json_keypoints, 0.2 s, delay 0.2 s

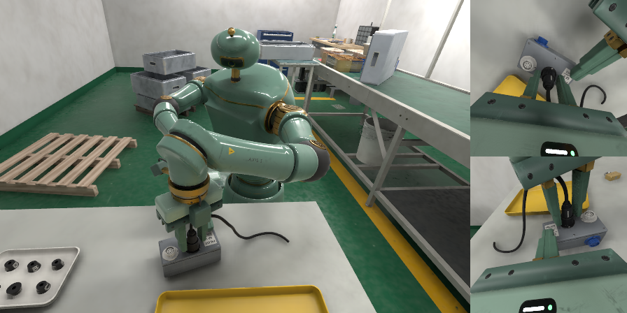R 590 356 59, 37 84 -40, 92 -40 0, 0. L 643 373 70, 1 0 -100, -99 10 -1, 33. Camera 821 659 466, -61 -60 -52, -72 69 4
{"right": {"points": [546.3, 255.3, 106.2, 581.2, 360.4, 58.8, 599.5, 352.3, 58.7]}, "left": {"points": [641.7, 373.6, 189.8, 617.1, 375.8, 69.5, 669.4, 370.4, 70.1]}}

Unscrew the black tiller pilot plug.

{"right": {"points": [547.0, 256.3, 101.6, 581.6, 360.6, 52.3, 599.9, 352.5, 52.1]}, "left": {"points": [643.8, 374.2, 188.8, 626.3, 375.1, 68.6, 663.1, 371.3, 68.9]}}
